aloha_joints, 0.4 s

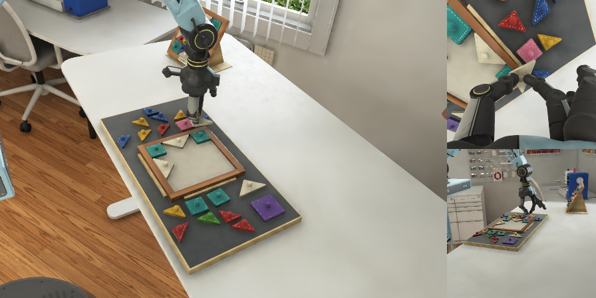R joints -18 42 -10 107 18 29 -54, 701 133 101, 5 5 -100, 64 76 7, 7, tips 0 -17 176, 30 111 167, 0 14 178, -30 111 167. Torso joints 622. Base. Camera 229 -751 822, 42 63 -65, 87 -49 8
[-0.316, 0.728, -0.167, 1.873, 0.318, 0.511, -0.948, 0.05, 0.000, -0.017, 0.176, 0.030, 0.111, 0.167, 0.000, 0.014, 0.178, -0.030, 0.111, 0.167, 0.622, 0.000, 0.000, 0.000]

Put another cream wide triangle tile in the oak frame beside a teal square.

[-0.294, 0.719, -0.241, 1.911, 0.395, 0.494, -0.809, 0.00, 0.000, -0.013, 0.175, 0.030, 0.112, 0.167, 0.000, 0.008, 0.177, -0.030, 0.112, 0.167, 0.621, 0.000, 0.000, 0.000]
